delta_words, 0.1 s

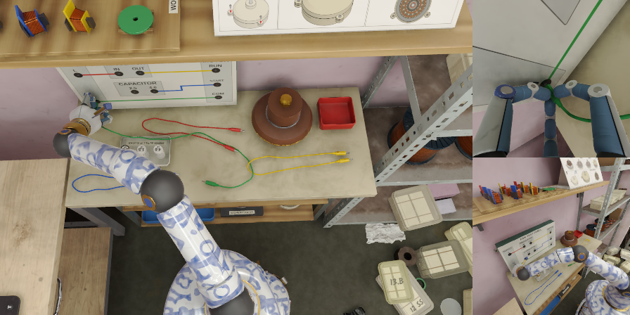R -452 1073 592, -4 63 77, 4 78 -63, 9, tips 0 -10 129, 12 6 132, -13 5 132. Base. Camera 1129, 0 93 36, 100 1 0

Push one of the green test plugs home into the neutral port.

R away 1 open 4t500498500i501501500m499501500 B500500500
